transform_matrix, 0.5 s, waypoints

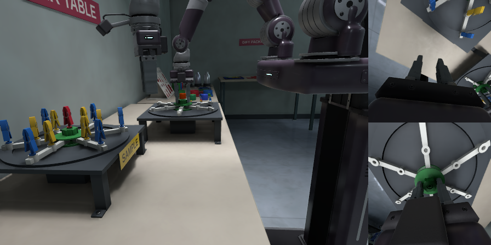R 434 -170 136, 0 -1 -100, 100 6 0, 37. L 474 233 234, -1 0 -100, 37 -93 0, 36. Base. Camera 347 750 291, 9 -96 -27, -100 -8 -3
right matrix: -0.058 0.998 -0.004 0.434 0.998 0.058 -0.008 -0.170 -0.008 -0.005 -1.000 0.136; gripper: 0.037
left matrix: 0.928 0.373 -0.007 0.474 0.373 -0.928 -0.002 0.233 -0.007 -0.001 -1.000 0.234; gripper: 0.036
base: 0.000 0.000 0.000

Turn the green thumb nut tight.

right matrix: 0.871 0.492 0.003 0.435 0.492 -0.871 0.001 -0.170 0.003 0.000 -1.000 0.136; gripper: 0.000
